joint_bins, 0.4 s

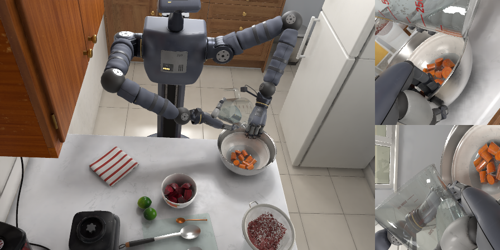R joints 101 5 -117 95 -127 -21 -14, 380 253 228, -64 75 18, 56 61 -56, 96, tips 14 -8 123, 20 122 112, 3 113 122, -13 111 118, -28 111 98. L joints 4 123 -43 134 129 8 -32, 382 361 85, 17 -7 -98, -91 37 -18, 11, tips 15 -34 124, 21 -59 126, 4 -60 125, -13 -59 122, -27 -57 109. Torso joints 733. Camera 1410 -29 1235, -68 7 -73, 2 100 8

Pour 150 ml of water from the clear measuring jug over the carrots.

119 131 134 128 124 132 110 253 127 128 128 128 128 128 128 128 128 128 128 128 128 128 128 128 128 128 128 128 128 128 0 128 128 128 128 128 128 128 128 128 128 128 128 128 128 128 128
